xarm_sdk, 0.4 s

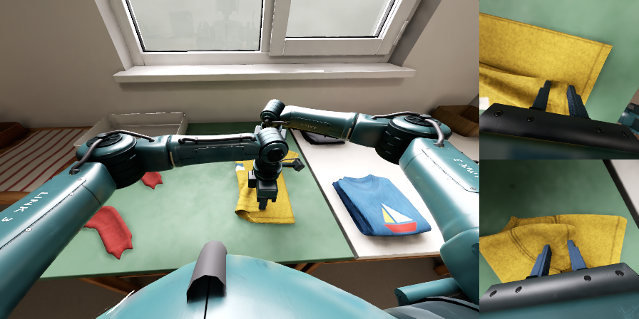R 596 -197 20, 30 -12 -95, -38 -92 -1, 32. L 371 -116 19, -1 0 -100, -99 17 1, 32. Base. Head -8 43. Camera 111 -12 440, 73 -10 -68, -14 -99 0
right.set_servo_cartesian([595.7, -196.5, 19.7, -179.6, -18.6, -22.7])
right.set_gripper_position(248)
left.set_servo_cartesian([371.5, -116.3, 18.6, 179.6, -0.1, -99.6])
left.set_gripper_position(249)
base.move(0.0, 0.0, 0.0)
head.move(-8.0, 42.9)

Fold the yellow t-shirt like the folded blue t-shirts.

right.set_servo_cartesian([595.8, -196.7, 17.3, -179.7, -18.6, -22.7])
left.set_servo_cartesian([371.3, -116.5, 17.2, 179.6, -0.1, -99.6])
base.move(0.0, -0.1, 0.0)
